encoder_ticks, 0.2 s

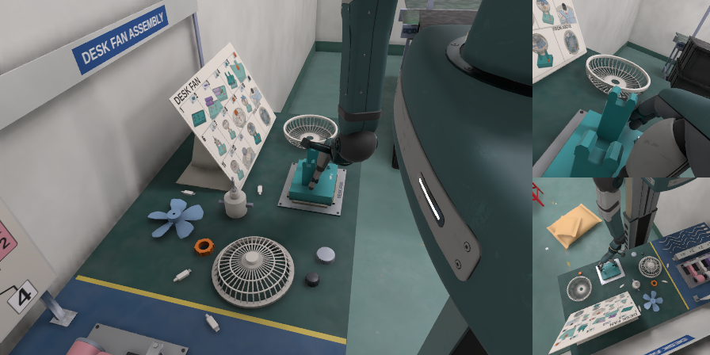R joints 76 88 101 -54 33, 208 -450 61, 37 -12 -92, -19 -98 5, 96, tips 15 -12 123, 21 105 124, 4 107 125. Torso joints 939. Base. Camera 222 256 608, 13 -77 -63, -99 -14 -4
2908,3046,3201,1433,2421,96,15,-12,123,21,105,124,4,107,125,939,0,0,2048

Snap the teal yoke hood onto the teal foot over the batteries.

2909,3059,3188,1434,2419,93,15,-8,124,21,103,124,4,106,125,939,0,0,2048
